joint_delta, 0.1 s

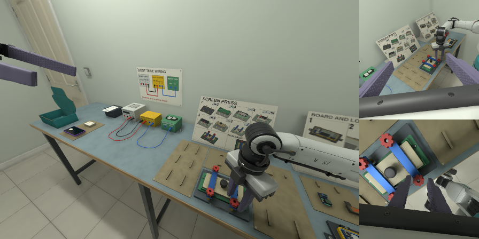R joints 71 58 -69 127 -95 100 144, 358 -231 74, 0 0 -100, -98 -21 0, 40. L joints 93 58 -46 78 -42 91 -37, 463 217 471, 12 -92 -38, -99 -14 3, 128. Torso joints 362. Base. Camera 160 -12 505, 87 -12 -48, -13 -99 0

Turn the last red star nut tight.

R553517511539568525533500 L501500500500500500501500 B500500500
